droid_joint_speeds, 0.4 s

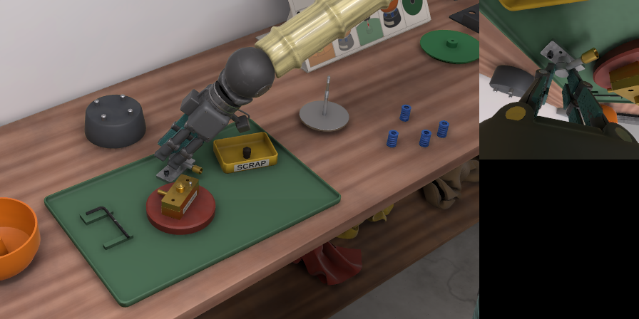R joints 115 29 56 107 -106 -36 53, 817 23 52, 48 36 -80, -59 81 1, 25. Torso joints 572. Camera -2 807 957, 50 -59 -63, -75 -66 3

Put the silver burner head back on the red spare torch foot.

[0.05, 0.00, 0.01, 0.01, 0.09, 0.00, -0.07, 0.83, 0.000]
